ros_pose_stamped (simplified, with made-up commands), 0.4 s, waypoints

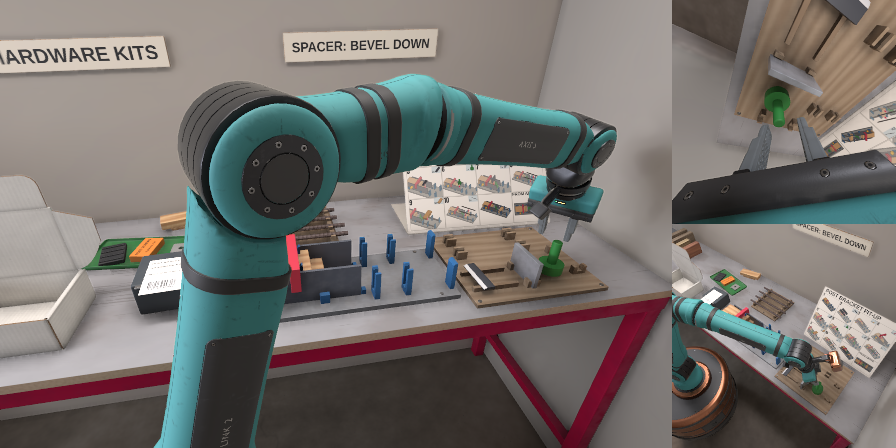R 827 -176 116, 38 3 -93, -7 100 1, 37. Camera 40 -315 510, 62 62 -49, 70 -72 -2
pose: {position: {x: 0.8266, y: -0.1755, z: 0.1158}, orientation: {x: -0.032, y: 0.981, z: 0.011, w: 0.192}}
gripper: {position: 0.0371}

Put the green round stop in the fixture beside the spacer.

pose: {position: {x: 0.8480, y: -0.1831, z: 0.0649}, orientation: {x: -0.015, y: 0.979, z: 0.003, w: 0.203}}
